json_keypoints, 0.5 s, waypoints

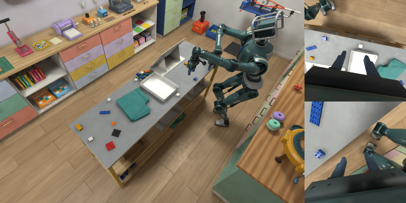R 367 49 906, -1 1 -100, -80 -60 0, 54. L 586 391 1114, 0 -1 -100, 51 86 -1, 54. Base. Camera 665 1519 2114, 14 -59 -80, -97 -23 1
{"right": {"points": [368.3, 47.7, 1026.2, 397.1, 71.5, 906.2, 337.8, 26.6, 906.2]}, "left": {"points": [586.7, 392.3, 1234.4, 605.0, 423.0, 1114.0, 567.3, 359.3, 1114.8]}, "base": [0.0, 0.0, 0.000]}

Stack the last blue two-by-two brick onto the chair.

{"right": {"points": [367.3, 47.9, 1026.4, 396.9, 71.7, 906.6, 337.8, 26.4, 906.1]}, "left": {"points": [586.2, 392.9, 1234.3, 605.1, 423.3, 1113.9, 567.3, 359.6, 1114.7]}, "base": [35.1, 56.9, -0.051]}
